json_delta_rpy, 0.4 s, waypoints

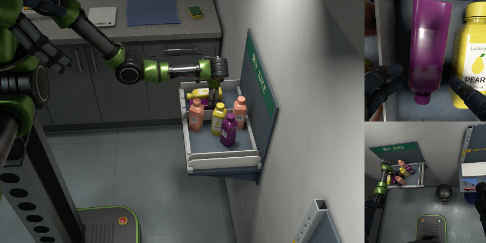R 218 -250 1704, 63 20 -75, 11 -98 -17, 126, tips 0 -75 146, 12 74 147, -12 74 147. L 630 300 994, -4 0 -100, 4 100 0, 61, tips 0 40 145, 12 -38 146, -12 -38 146. Base. Camera 400 -858 2090, 6 68 -73, 100 -9 0

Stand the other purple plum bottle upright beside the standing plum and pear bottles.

{"left": {"position": {"x": 0.9, "y": -0.1, "z": -31.7}, "rotation": {"roll": 0.0, "pitch": -0.1, "yaw": 0.0}, "grip": 0.49, "thumb": {"thumb_x": 0.0, "thumb_y": 0.3, "thumb_z": 0.0}, "index": {"index_x": 0.0, "index_y": -0.4, "index_z": 0.0}, "middle": {"middle_x": 0.0, "middle_y": -0.4, "middle_z": 0.0}}}
